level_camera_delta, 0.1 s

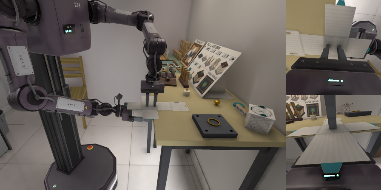R 30 439 658, 100 9 3, 3 0 -100, 104. L 55 381 656, 0 100 0, -100 0 -3, 26. Base. Camera 1299, 2 45 89, 100 -3 0

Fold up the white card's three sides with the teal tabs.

R501486500501500504497 L500504501500500500499 B500500500
